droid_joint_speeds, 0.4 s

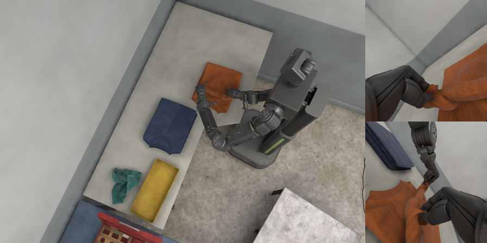R joints -14 -2 -54 116 -55 -69 35, 352 45 908, 36 -15 -92, 92 20 33, 1, tips 11 32 105, 18 45 106, 2 46 106, -11 40 103, -23 40 92. L joints 41 45 -69 91 107 -14 -54, 537 88 908, 28 -41 -87, -50 71 -49, 1, tips 12 -27 104, 18 -40 105, 3 -40 106, -11 -38 102, -24 -40 92. Torso joints 817. Base. Camera 207 824 2825, 16 -23 -96, -87 -50 -3

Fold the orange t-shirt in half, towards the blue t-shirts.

[0.29, 0.00, -0.29, -0.46, -0.10, -0.21, 0.34, 1.00, 0.000, 0.000, 0.000, 0.000, 0.000, 0.000, 0.000, 0.000, 0.000, 0.000, 0.000, 0.000, 0.000, 0.000, 0.000, -0.46, -0.31, 0.71, -0.48, 0.56, -0.61, -1.10, 1.00, 0.000, 0.000, 0.000, 0.000, 0.000, 0.000, 0.000, 0.000, 0.000, 0.000, 0.000, 0.000, 0.000, 0.000, 0.000, 0.000, 0.000, 0.000, 0.000]
